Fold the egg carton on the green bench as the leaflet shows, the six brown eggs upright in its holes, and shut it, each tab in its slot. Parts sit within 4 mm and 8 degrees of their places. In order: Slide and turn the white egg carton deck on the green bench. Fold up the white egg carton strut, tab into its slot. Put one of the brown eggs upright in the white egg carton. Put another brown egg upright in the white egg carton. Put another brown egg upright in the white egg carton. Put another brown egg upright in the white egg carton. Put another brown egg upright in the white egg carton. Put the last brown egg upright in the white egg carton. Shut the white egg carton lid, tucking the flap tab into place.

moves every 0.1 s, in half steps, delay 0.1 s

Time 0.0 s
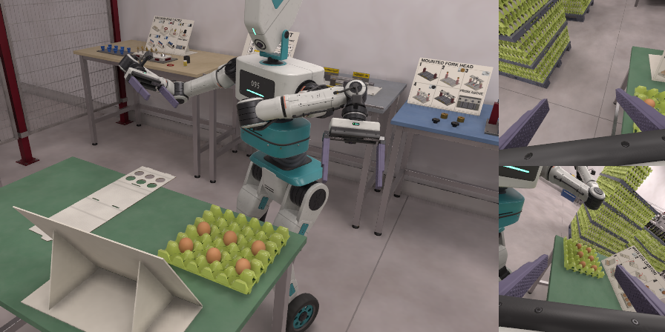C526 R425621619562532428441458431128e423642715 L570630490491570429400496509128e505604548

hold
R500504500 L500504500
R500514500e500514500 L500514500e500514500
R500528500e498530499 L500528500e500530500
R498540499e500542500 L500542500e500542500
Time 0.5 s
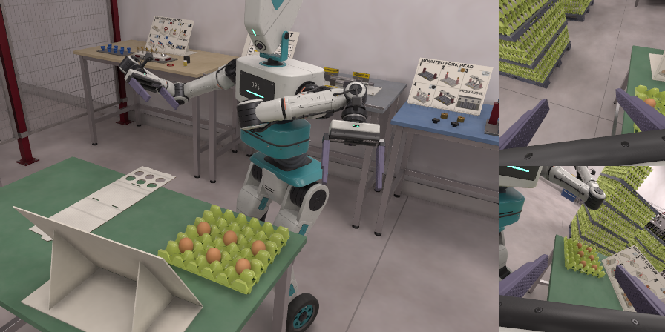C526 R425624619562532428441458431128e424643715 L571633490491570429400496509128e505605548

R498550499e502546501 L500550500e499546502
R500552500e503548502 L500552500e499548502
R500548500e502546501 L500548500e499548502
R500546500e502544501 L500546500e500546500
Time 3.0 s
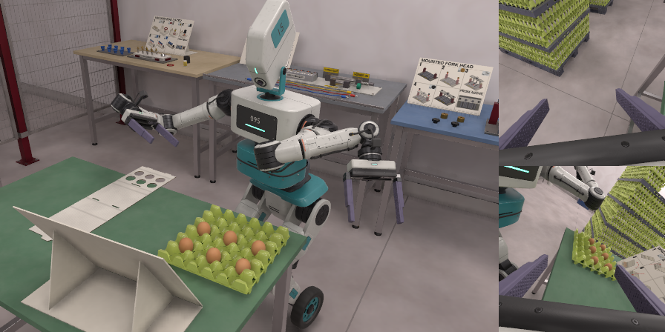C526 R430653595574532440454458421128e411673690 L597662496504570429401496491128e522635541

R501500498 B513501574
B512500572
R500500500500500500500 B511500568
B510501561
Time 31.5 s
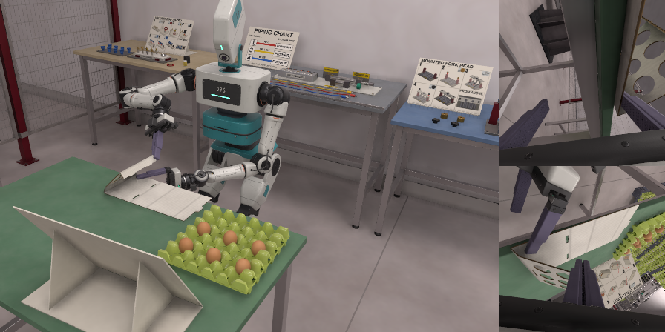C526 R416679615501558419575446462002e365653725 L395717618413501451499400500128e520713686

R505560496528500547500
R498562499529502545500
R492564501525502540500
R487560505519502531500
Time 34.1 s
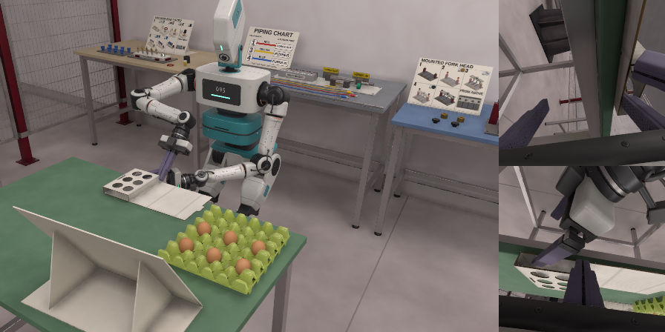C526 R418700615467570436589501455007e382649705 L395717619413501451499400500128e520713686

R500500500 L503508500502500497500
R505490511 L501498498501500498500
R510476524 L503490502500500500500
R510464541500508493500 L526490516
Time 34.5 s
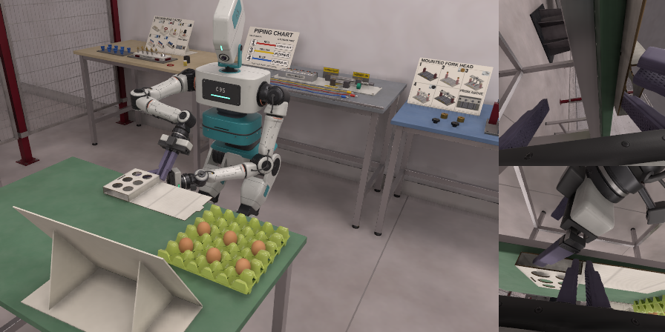C526 R418699616467570436589501455013e382648706 L395717618413502451498400499128e521713685

R500460554500518486500 L552492527500500500493
R477472560499534470500 L572482530492508501500
R455488559500548458500 L582464527483520503477
R450496553500550458500 L581444514473534503500
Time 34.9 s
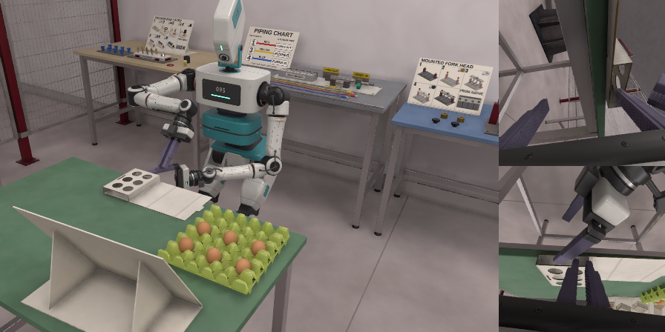C526 R417691626467573440582490443013e377646709 L405714623412500453499400502128e534714684

R456498545500546463500 L577426499463546503467
R456498545500546463500 L565432492466544500500
R453496548500550463500 L556446491471538496486
R455496549500550463500e474524540 L555452488470538491500
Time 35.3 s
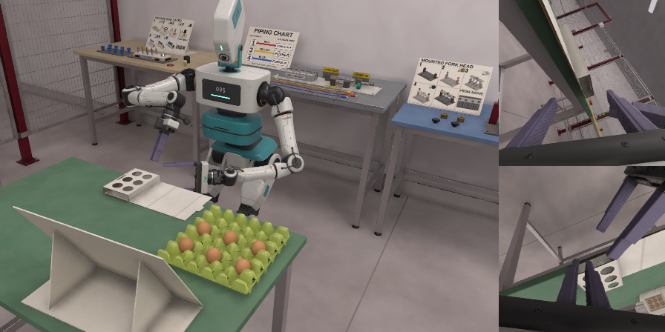C526 R407690637472582451550469419013e370649717 L421701624402492480503403524095e555704670

R456494547498548464500e474524543 L560452484468538487488
R459496544497546466500e471512548 L560458482470536481500
R458496541498544469500e475508546 L561466477470532476489
R457494543498546469500 L557470475473528473500
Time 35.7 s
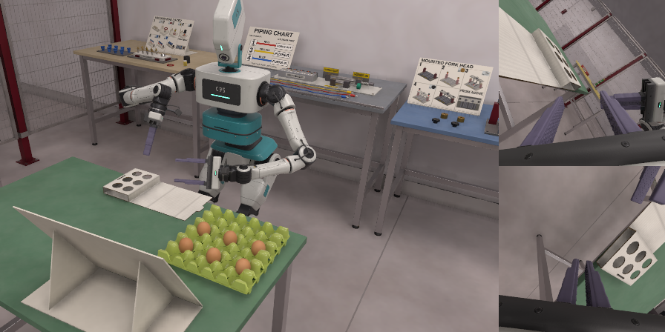C526 R397688647479589459507459409013e363653727 L434691622400502509502411545069e565688656

R457494546499548467500 L556474474475524470494
R455494546499550467500 L562478465474518464500
R455492546499552467500 L568480460473514459500
R459492544498548469500 L568480457474510457500
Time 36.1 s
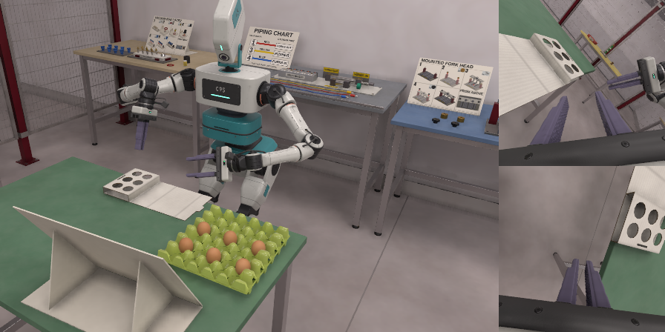C526 R388687657488592464464462415013e358655739 L447685615407528523492422562052e568671647

R458492541498546472500 L565482453477504456500
R458494541498546472500 L563486454479496458500
R457492543498548469500 L562486451480490456500
R453490545497552466500 L568484446481484454500
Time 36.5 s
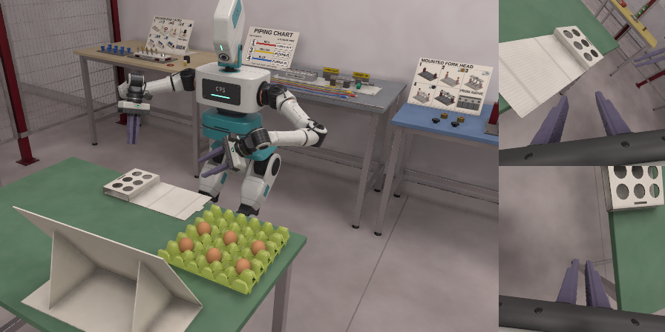C526 R378685667496594465428473436013e354656752 L462681605422560518471440575052e570656642

R451490548497554466500 L575482440479478453500
R454492543499548470500 L572482444481474457500
R463492535499538474500 L567484447485470462500
R479496519500522486500 L578484440486460461500
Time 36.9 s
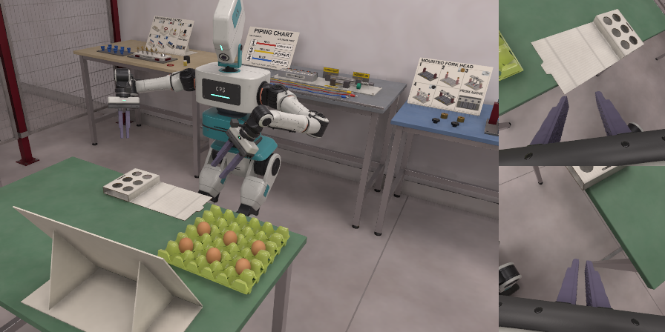C526 R368683677506593463405493469013e352654768 L478677593446584497443466575052e569646641

R493500507501508496500 L587480434484452457500
L578482443487454463500
L559486459490464473500
L534492477494480484500
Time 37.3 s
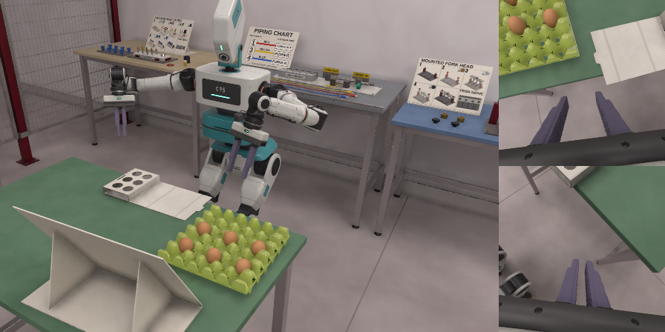C526 R365683679508592462402500479013e352653772 L495673580476594475416493553052e567638639

hold
hold
hold
hold
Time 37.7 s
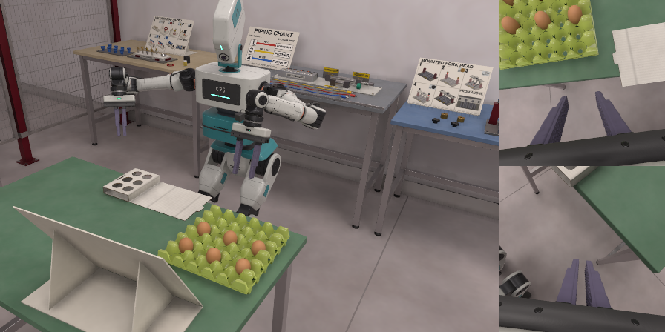C526 R365683679508592462402500479013e352653772 L500672577486595471411500545052e565637639

L497502500
hold
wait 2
B502500500
B510500500
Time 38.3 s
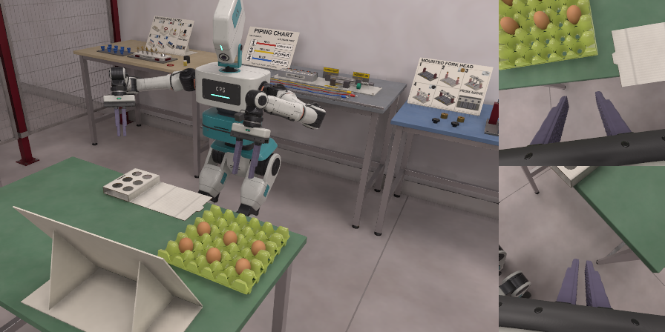C526 R365683679508592462402500479013e352653772 L499672577486595471411500546052e565637639

B521500500
B532500500
B542500500
B550500500
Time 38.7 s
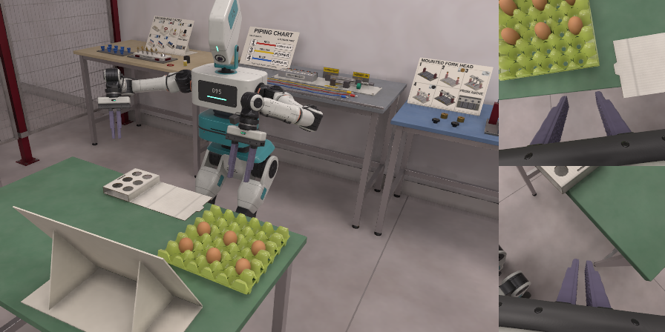C526 R360682670508592462402500479013e349653765 L494672568485595471411500546052e561637631

B556500500
B561500500
B564500500
B566500499
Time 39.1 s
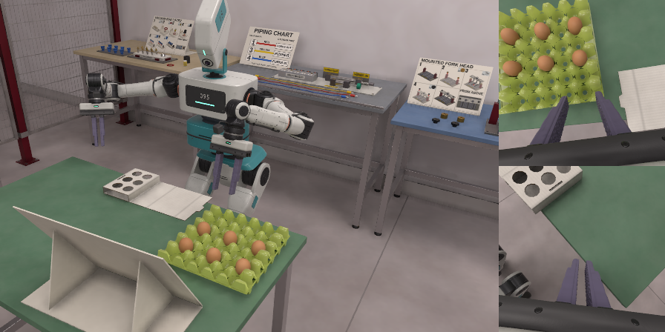C526 R348683648508592462402500479013e337653744 L482672546485595471411500546052e550637610

B565500499
B562500500
B557500500
B551500500
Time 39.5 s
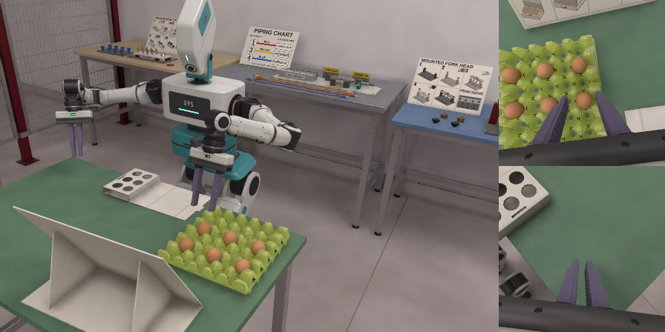C526 R335683623508592462402500479013e324653718 L469673521486595471411500546052e536637584

B544500500
B535500500
B525500500
B514500500
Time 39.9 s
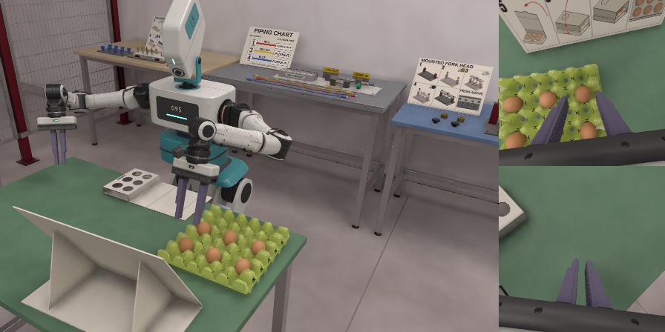C526 R326683607508592462402500479013e314653701 L460673504486595472411500546052e526637567

hold
hold
L500520503 B500500500
L500544503500500500497
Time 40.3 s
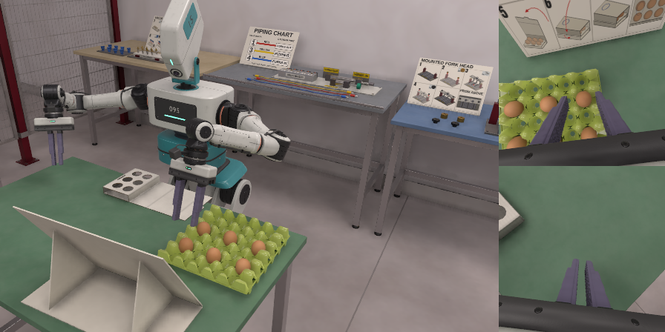C526 R325682605508592462402500479013e313653698 L459673503485595471411500546052e525637564

L502562504
L504566505
L502562504
L499552502
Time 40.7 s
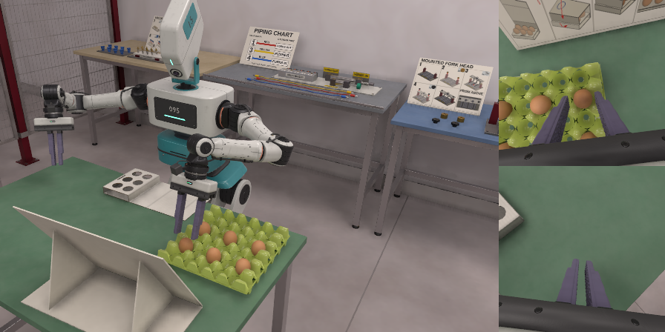C526 R325683605508592462402500479013e313653698 L460686504486595471411500546049e528642565

L500538500
L500526500
L502514501
L502508501501500498488
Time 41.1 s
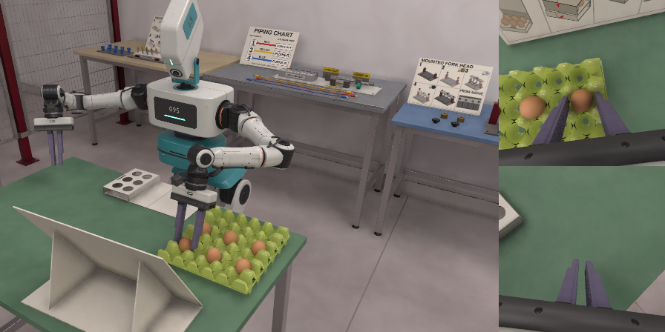C526 R325683605508592462402500479013e313653698 L459693503485595471411500546049e529645566

hold
hold
hold
hold
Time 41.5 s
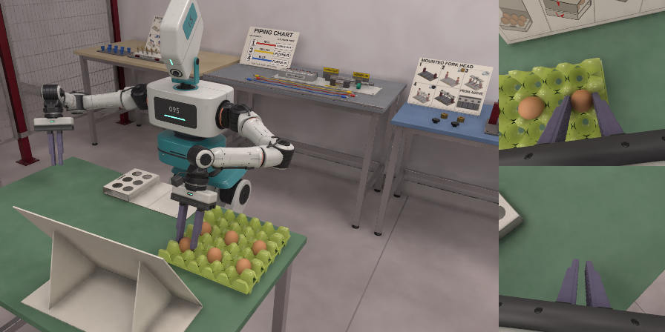C526 R325683605508592462402500479013e313653698 L460693504486595471411500546040e529645566

hold
hold
hold
L500486500
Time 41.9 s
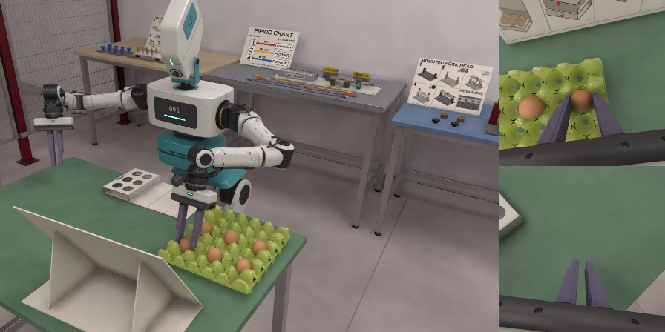C526 R325683605508592462402500479013e313653698 L460693504486595471411500546040e529645566

L499462502
L497430500
L494414508500502500500
L469428537500510500500
